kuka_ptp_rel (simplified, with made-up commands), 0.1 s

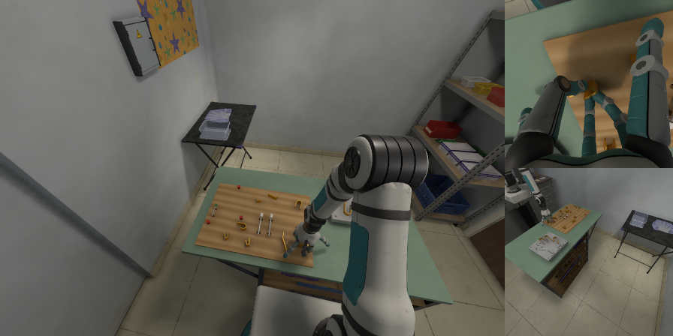R joints -6 36 130 1 14 -20, 433 44 857, 0 0 -100, 90 43 0, 13, tips 0 -16 146, 103 -34 138, 7 11 146, -7 12 146, -106 -35 135. Torso joints 763. Base. Head 11 44. Camera 23 203 1713, 70 14 -70, 20 -98 0

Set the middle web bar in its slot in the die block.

PTP_REL {A1 0.00, A2 -0.70, A3 0.23, A4 -0.03, A5 0.47, A6 0.03}
GRIP(0.0)
SET_index({index_x -0.9, index_y 0.7, index_z 0.6})
SET_middle({middle_x 1.1, middle_y -0.7, middle_z 0.9})
SET_ring({ring_x -1.0, ring_y -0.6, ring_z 0.9})
SET_little({little_x 1.4, little_y 0.5, little_z 0.2})
